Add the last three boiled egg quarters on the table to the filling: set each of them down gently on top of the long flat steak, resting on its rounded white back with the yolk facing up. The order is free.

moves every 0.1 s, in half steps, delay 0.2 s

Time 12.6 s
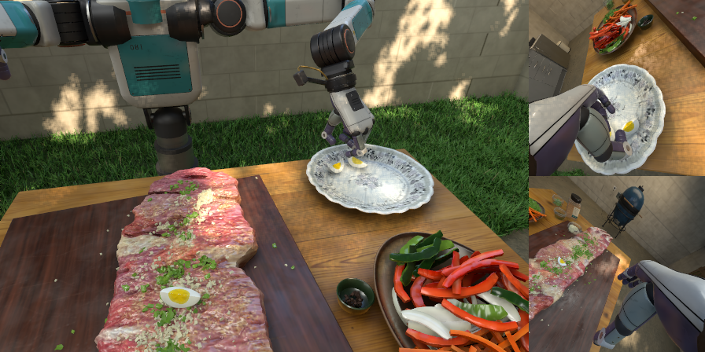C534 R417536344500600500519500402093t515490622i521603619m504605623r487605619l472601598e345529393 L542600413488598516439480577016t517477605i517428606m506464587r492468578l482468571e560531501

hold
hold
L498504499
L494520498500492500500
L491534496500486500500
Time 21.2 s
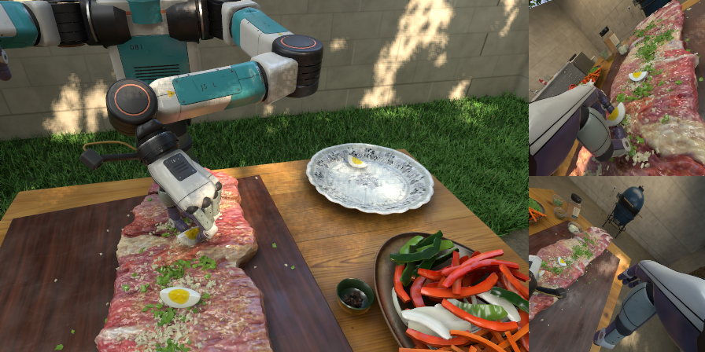C534 R417536344500600500519500402093t515490622i521603619m504605623r487605619l472601598e345529393 L471599345508599493423510563014t517476605i517427605m506466580r492470574l483469566e515552413

Lt500501500r500500501l500499502
Lt500499499
L500496500
L500482500l500500501
L503464502e503478499
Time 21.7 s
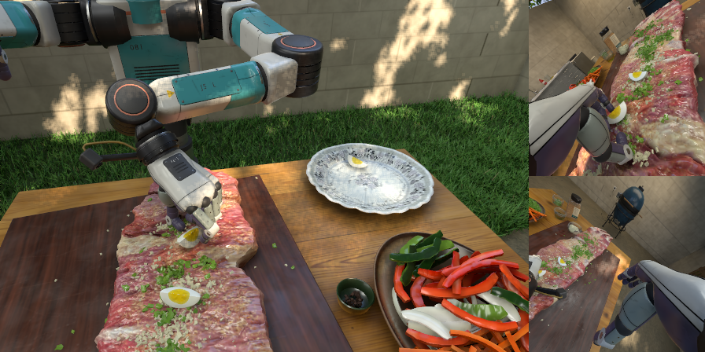C534 R417536344500600500519500402093t515490622i521603619m504605623r487605619l472601598e345529393 L471598345508599493423511563021t516480605i517424605m506464587r491469579l482468570e514551413

L516448516500494500500e514460505
L533442530502488501500e527444511
L554460549502480501500e543440522
L571482563502470501500e552440533
L578492570503466502500e552442540
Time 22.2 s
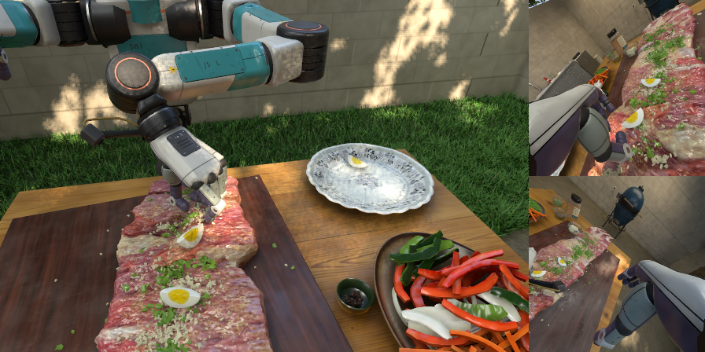C534 R417536344500600500519500402093t515490622i521603619m504605623r487605619l472601598e345529393 L476587350508599494419510557020t516479605i517424605m506464587r491469579l482468570e521540416

L577496572502464504500e547440544
L576500569501462503500e543440546
Re500498500 L574500565503462502500e536446544
L571500563503462502500e530446545
L570500565503462502500e529454546
